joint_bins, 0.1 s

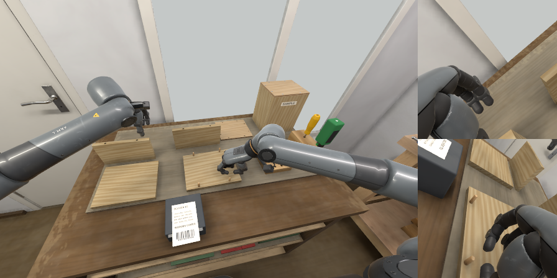R joints 32 75 -45 128 83 -50 -17, 471 -146 64, 1 0 -100, 34 94 0, 7, tips 17 30 107, 25 62 109, 6 44 67, -13 42 59. L joints 55 60 -48 109 51 -77 55, 644 182 193, 0 0 -100, -100 2 0, 51, tips 17 -12 124, 27 -80 124, 6 -80 125, -16 -81 121. Torso joints 635. Base. Head -8 43. Camera 132 -11 575, 73 -10 -68, -14 -99 0

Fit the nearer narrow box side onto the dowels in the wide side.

129 127 128 124 122 128 137 20 128 128 128 128 128 128 128 128 129 128 128 130 131 122 125 125 125 126 131 98 128 128 128 128 128 128 128 128 128 128 128 128 128 128 128 128 128 128
